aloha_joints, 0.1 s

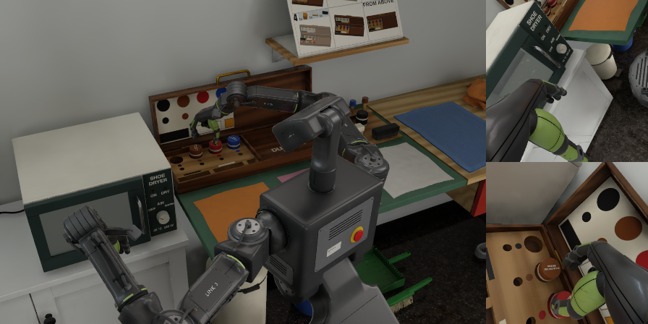R joints 98 27 -84 81 -106 66 -148, 611 -60 93, 6 1 -100, 90 42 6, 57, tips 15 11 124, 24 82 125, 6 83 125, -10 40 66, -21 39 60. L joints 89 115 -62 110 124 -93 -42, 236 473 122, -7 6 -100, -70 71 9, 96, tips 15 12 123, 21 -106 124, 4 -106 125, -13 -107 122, -28 -104 102. Torso joints 278. Base. Camera -673 814 1056, 64 -52 -57, -63 -78 0
[1.559, 1.999, -1.081, 1.919, 2.157, -1.619, -0.730, 1.00, 0.015, 0.012, 0.123, 0.021, -0.106, 0.124, 0.004, -0.106, 0.125, -0.013, -0.107, 0.122, -0.028, -0.104, 0.102, 1.706, 0.474, -1.467, 1.412, -1.844, 1.145, -2.581, 0.59, 0.015, 0.011, 0.124, 0.024, 0.082, 0.125, 0.006, 0.083, 0.125, -0.010, 0.040, 0.066, -0.021, 0.039, 0.060, 0.278, 0.000, 0.000, 0.000]

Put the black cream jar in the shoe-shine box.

[1.559, 1.999, -1.082, 1.918, 2.157, -1.619, -0.732, 1.00, 0.015, 0.012, 0.123, 0.021, -0.106, 0.124, 0.004, -0.106, 0.125, -0.013, -0.107, 0.122, -0.028, -0.104, 0.102, 1.723, 0.602, -1.483, 1.601, -1.944, 1.178, -2.384, 0.59, 0.015, 0.011, 0.124, 0.024, 0.082, 0.125, 0.006, 0.083, 0.125, -0.010, 0.040, 0.066, -0.021, 0.039, 0.060, 0.278, 0.000, 0.000, 0.000]
